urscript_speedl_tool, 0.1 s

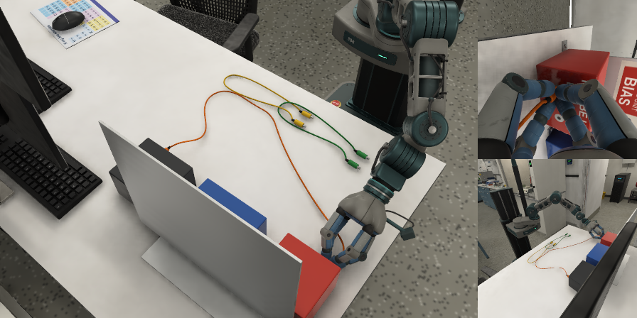R 154 943 421, -59 48 -65, -75 -62 23, 7, tips 0 -18 156, 9 0 157, 0 8 157, -16 0 155. Camera 994, -3 81 59, 100 4 0

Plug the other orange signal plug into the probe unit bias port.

speedl(in_tool([0.003, 0.004, 0.013, 0.00, 0.00, 0.00]), a=5)
rq_move(255)
set_thumb([0.000, 0.000, 0.000])
set_index([0.000, 0.000, 0.000])
set_middle([0.000, 0.000, 0.000])
set_ring([0.000, 0.000, 0.000])
